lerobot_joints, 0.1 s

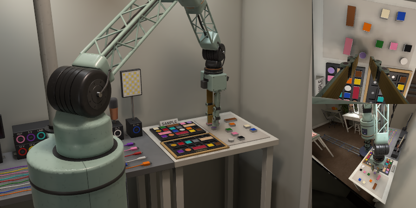R joints -35 60 83 0 38 35, 762 516 58, -2 -1 -100, -1 -100 1, 40. Torso joints 226. Base. Camera -182 -1168 795, 34 88 -32, 93 -37 -4
{"j1.pos": -35.1, "j2.pos": 59.6, "j3.pos": 83.3, "j4.pos": 0.4, "j5.pos": 38.3, "j6.pos": 35.3, "grip.pos": 23, "t1.pos": 226.0, "forward.pos": 0.0, "left.pos": 0.0, "turn_left.pos": 0.0}

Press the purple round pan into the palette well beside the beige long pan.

{"j1.pos": -35.1, "j2.pos": 60.0, "j3.pos": 82.9, "j4.pos": 0.4, "j5.pos": 37.1, "j6.pos": 35.4, "grip.pos": 23, "t1.pos": 226.0, "forward.pos": 0.0, "left.pos": -0.1, "turn_left.pos": 0.0}
